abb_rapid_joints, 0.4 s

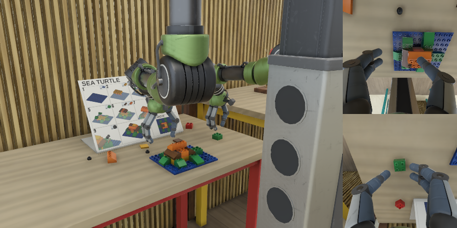R joints -17 11 72 -40 -84 -87, 529 -162 64, 0 0 -100, -31 95 0, 41, tips 0 -30 145, 12 29 147, -12 29 147. L joints -2 -8 100 40 -86 98, 419 141 98, 0 0 -100, 13 -99 0, 75, tips 0 47 146, 12 -46 147, -12 -45 146. Torso joints 743. Base. Camera -451 475 438, 88 -38 -27, -40 -92 -1
T_ROB_R: MoveAbsJ [-16.6,11.1,72.3,-40.4,-84.3,-86.8], vmax, fine, tool0;
T_ROB_R: g_MoveTo 41.2;
T_ROB_R: Set_thumb [0.0,-29.5,145.2];
T_ROB_R: Set_index [11.5,28.5,146.9];
T_ROB_R: Set_middle [-11.5,28.9,146.5];
T_ROB_L: MoveAbsJ [-1.6,-7.9,99.8,39.8,-85.8,98.0], vmax, fine, tool0;
T_ROB_L: g_MoveTo 75.0;
T_ROB_L: Set_thumb [0.0,46.7,145.6];
T_ROB_L: Set_index [11.5,-45.6,146.7];
T_ROB_L: Set_middle [-11.5,-45.2,146.2];
Set_torso [742.9];
Set_base [0.0,0.0,0.0];

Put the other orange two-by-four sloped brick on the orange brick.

T_ROB_R: g_MoveTo 41.7;
T_ROB_R: Set_thumb [0.0,-29.1,145.3];
T_ROB_R: Set_index [11.5,28.8,146.9];
T_ROB_R: Set_middle [-11.5,28.7,146.5];
T_ROB_L: MoveAbsJ [7.2,-7.4,97.3,34.2,-67.2,119.0], vmax, fine, tool0;
T_ROB_L: g_MoveTo 75.9;
T_ROB_L: Set_index [11.5,-46.0,146.7];
T_ROB_L: Set_middle [-11.5,-45.7,146.2];
Set_base [-0.1,-0.1,0.0];
